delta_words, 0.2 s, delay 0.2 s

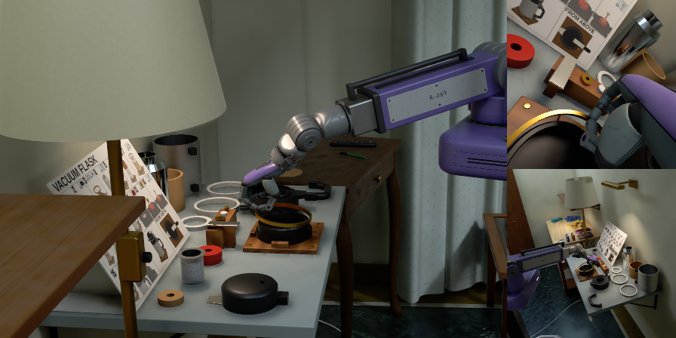R -14 632 1776, -1 100 0, -94 -1 33, 0, tips 18 41 104, 20 53 102, 7 32 70, -8 29 64, -17 31 56. Base. Camera 694, -1 28 96, 100 4 0

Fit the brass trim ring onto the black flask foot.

R down 16 tipaway 0t503524480i506478477m500500500r500500499l500500501
